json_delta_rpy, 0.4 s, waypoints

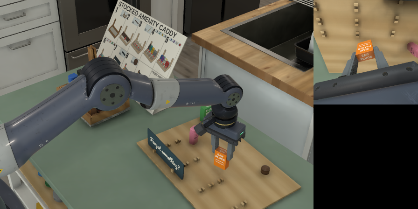R 717 -165 99, 9 1 -100, -20 98 0, 39. Base. Camera -37 -793 963, 51 63 -59, 78 -63 0

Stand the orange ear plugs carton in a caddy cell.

{"arm": {"position": {"x": -19.7, "y": 95.0, "z": 32.7}, "rotation": {"roll": 0.0, "pitch": 0.0, "yaw": 24.2}, "grip": 0.33}, "base": {"forward": 0.0, "left": 0.1, "turn_left": 0.0}}
